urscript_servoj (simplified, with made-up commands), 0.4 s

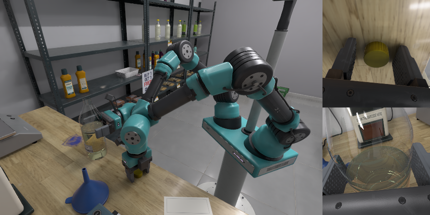R joints -18 53 88 -8 -44 -13, 849 3 139, 91 41 1, 41 -91 -1, 94. L joints -11 48 86 -25 54 137, 711 168 14, 0 0 -100, -94 -34 0, 56. Camera 794 612 520, -32 -83 -46, -94 35 2
right: servoj([-0.3135, 0.9253, 1.5407, -0.1325, -0.7619, -0.2304])
right: rq_move(1)
left: servoj([-0.1999, 0.8316, 1.4925, -0.4304, 0.9346, 2.3920])
left: rq_move(104)

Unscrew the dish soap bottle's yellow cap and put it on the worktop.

right: servoj([-0.3108, 0.8950, 1.6064, -0.1313, -0.7969, -0.2348])
left: servoj([-0.2077, 0.8161, 1.4806, -0.4208, 0.9620, 2.3844])
